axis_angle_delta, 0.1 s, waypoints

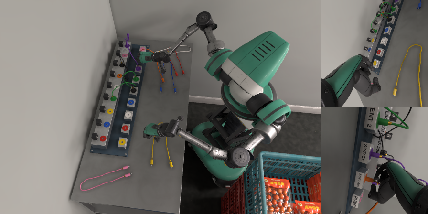R 358 -671 70, -11 -87 -48, 99 -14 3, 12, tips 17 28 106, 18 66 108, 6 43 74, -10 40 66, -21 39 59. L 622 -49 176, 25 8 -96, -31 95 0, 11, tips 18 -28 106, 18 -65 108, 6 -44 74, -10 -40 66, -22 -39 60. Base. Camera 846 467 1412, -25 -45 -86, -86 51 -2

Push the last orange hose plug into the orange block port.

right position: -1.3 2.3 1.3; rotation: 0.99 -0.14 0.00 12.3; gripper: 1.2; thumb: 0.0 0.0 -0.1; index: 0.0 0.0 0.0; middle: 0.0 0.0 0.0; ring: 0.0 0.0 -0.1; little: 0.0 0.0 0.0
left position: 0.0 0.0 0.0; gripper: 1.2; thumb: 0.0 0.1 0.0; index: 0.0 0.0 0.0; middle: 0.0 -0.1 0.0; ring: 0.0 0.0 0.0; little: 0.0 0.0 0.0
base: 0.0 0.0 0.0
